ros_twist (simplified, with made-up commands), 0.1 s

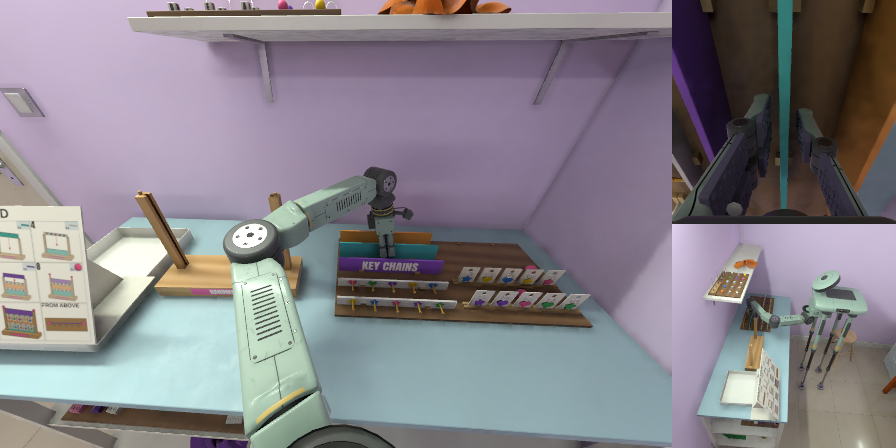R 802 -134 55, 0 -21 -98, 100 0 0, 22. Base. Head 3 36. Camera 244 4 554, 81 4 -59, 5 -100 0

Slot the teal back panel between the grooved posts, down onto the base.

twist: {linear: {x: 0.002, y: -0.002, z: -0.010}, angular: {x: 0.00, y: 0.00, z: 0.00}}
gripper: {position: 0.022}
cmd_vel: {linear: {x: 0.000, y: 0.000}, angular: {z: 0.00}}
head: {pan: 0.00, tilt: 0.00}
